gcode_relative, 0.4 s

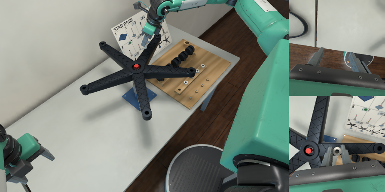R 626 -240 303, 34 9 -94, 23 -97 -1, 23. L 577 420 338, 0 0 -100, -20 -98 0, 72. Base. Camera 243 350 843, 32 -47 -82, -85 -52 -3

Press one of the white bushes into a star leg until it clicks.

T1 G91 G1 X88.2 Y18.3 Z4.4 A-0.2 B0.3 C-9.2 S0.0
T2 G91 G1 X0.0 Y0.3 Z-0.1
